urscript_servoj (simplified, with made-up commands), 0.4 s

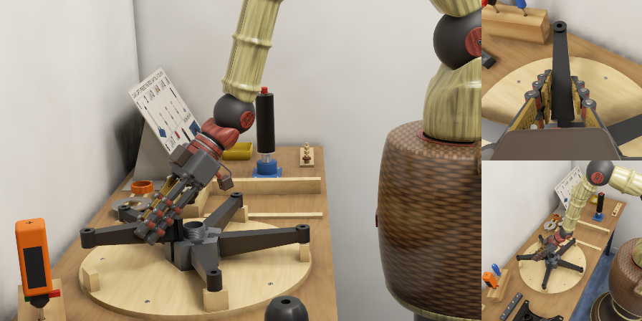R joints -19 21 45 98 -37 -34 13, 608 296 103, 51 53 -68, 72 -69 0, 28. Torso joints 243. Base. Camera 87 1429 582, 27 -92 -28, -96 -27 -4
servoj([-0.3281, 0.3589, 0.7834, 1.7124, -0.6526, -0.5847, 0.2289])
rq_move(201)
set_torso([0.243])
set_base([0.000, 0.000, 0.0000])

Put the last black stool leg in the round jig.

servoj([-0.3277, 0.4124, 0.8135, 1.6685, -0.6181, -0.6179, 0.1863])
rq_move(219)
set_base([0.000, 0.000, 0.0001])
